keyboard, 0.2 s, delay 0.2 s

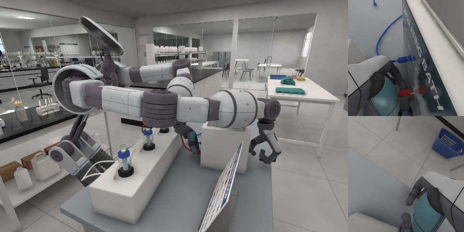R 375 474 732, -44 88 20, 80 48 -37, 10, tips 24 37 133, 26 79 136, 9 54 93. L 106 475 777, 32 84 -43, -20 -39 -90, 3, tips 24 -40 133, 27 -72 135, 9 -56 79. Base. Camera 1360, -1 33 94, 100 2 0

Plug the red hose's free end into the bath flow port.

R> a4 w1 x1 L> d6 s2 k2 q2 j2 x3 thumb 1 -1 -1 index 0 1 -1
